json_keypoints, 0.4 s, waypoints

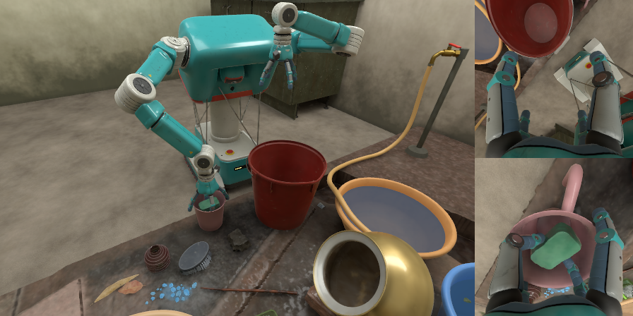R 501 -286 107, 0 1 -100, 100 -4 0, 43, tips 0 -27 122, 76 0 122, 0 29 123, -76 0 122. L 416 46 515, 0 0 -100, 0 -100 0, 126, tips 0 73 123, 73 0 123, 0 -73 123, -73 0 123. Camera 1198 -501 798, -75 36 -55, 44 90 0
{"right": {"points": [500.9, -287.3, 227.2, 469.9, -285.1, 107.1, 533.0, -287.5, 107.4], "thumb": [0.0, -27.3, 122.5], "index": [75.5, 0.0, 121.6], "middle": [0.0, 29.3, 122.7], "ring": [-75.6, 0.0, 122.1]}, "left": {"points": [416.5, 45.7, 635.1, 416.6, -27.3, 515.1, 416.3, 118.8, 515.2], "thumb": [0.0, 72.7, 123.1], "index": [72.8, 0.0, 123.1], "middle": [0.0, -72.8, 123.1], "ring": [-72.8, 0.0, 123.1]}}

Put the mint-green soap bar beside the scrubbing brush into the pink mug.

{"right": {"points": [500.5, -287.4, 223.2, 477.2, -285.7, 103.1, 525.6, -287.2, 103.4], "thumb": [0.0, -10.2, 115.4], "index": [75.2, 0.0, 121.8], "middle": [0.0, 3.9, 111.2], "ring": [-76.0, 0.0, 121.9]}, "left": {"points": [417.4, 45.4, 634.6, 417.2, -27.6, 514.6, 417.2, 118.5, 514.6]}}
